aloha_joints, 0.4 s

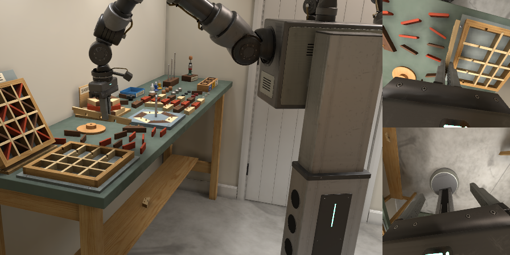R joints 134 21 -99 129 -67 36 -158, 368 -120 303, 0 0 -100, 0 -100 0, 110. L joints 15 129 -77 107 -26 27 151, 125 701 129, 2 -7 -100, -89 46 -5, 7. Torso joints 772. Base. Camera -1171 665 505, 93 -18 -30, -18 -98 5
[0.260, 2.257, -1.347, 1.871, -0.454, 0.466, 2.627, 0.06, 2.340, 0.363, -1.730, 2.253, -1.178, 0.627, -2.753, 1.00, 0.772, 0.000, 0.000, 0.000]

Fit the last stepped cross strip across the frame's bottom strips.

[0.370, 2.147, -1.683, 1.671, -0.305, 0.591, 2.466, 0.00, 2.340, 0.361, -1.730, 2.254, -1.177, 0.626, -2.751, 1.00, 0.773, 0.000, 0.000, 0.000]
